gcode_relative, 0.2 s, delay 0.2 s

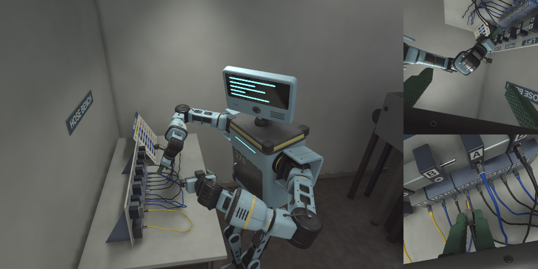R 490 -266 225, 43 -22 -87, -46 -89 0, 13. L 437 107 451, -15 -93 -33, 99 -15 0, 110. Base. Camera 761 833 1085, -38 -78 -49, -90 44 1

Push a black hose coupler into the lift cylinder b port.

T1 G91 G1 X14.6 Y3.2 Z-8.7 A0.1 B-0.2 C2.4 S0.0
